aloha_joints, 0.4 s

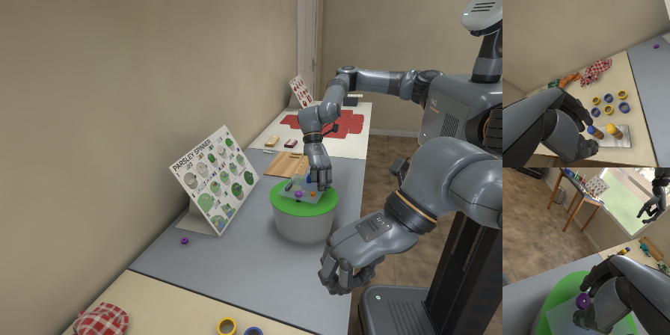R joints 82 53 -77 113 110 -51 -33, 470 38 173, 0 -1 -100, -19 98 -1, 31, tips 16 23 124, 26 70 125, 6 70 124, -13 40 66. L joints 96 125 -101 100 -80 52 -172, 475 519 289, 0 -1 -100, -97 -25 1, 23, tips 16 -27 124, 25 -67 125, 6 -67 125, -13 -40 66. Torso joints 694. Base. Camera 565 835 662, 15 -87 -47, -99 -13 -7
[1.678, 2.190, -1.756, 1.748, -1.389, 0.903, -3.010, 0.24, 0.016, -0.027, 0.124, 0.025, -0.067, 0.125, 0.006, -0.067, 0.125, -0.013, -0.040, 0.066, 1.427, 0.921, -1.352, 1.968, 1.914, -0.884, -0.572, 0.32, 0.016, 0.023, 0.124, 0.026, 0.070, 0.125, 0.006, 0.070, 0.124, -0.013, 0.040, 0.066, 0.694, 0.000, 0.000, 0.000]

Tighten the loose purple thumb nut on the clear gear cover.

[1.681, 2.191, -1.752, 1.746, -1.387, 0.910, -3.013, 0.24, 0.017, -0.027, 0.124, 0.025, -0.067, 0.125, 0.006, -0.067, 0.125, -0.013, -0.041, 0.066, 1.420, 0.637, -1.226, 1.577, 2.162, -1.467, -1.406, 0.31, 0.016, 0.023, 0.124, 0.026, 0.070, 0.125, 0.006, 0.070, 0.124, -0.013, 0.040, 0.066, 0.692, 0.000, 0.000, 0.000]
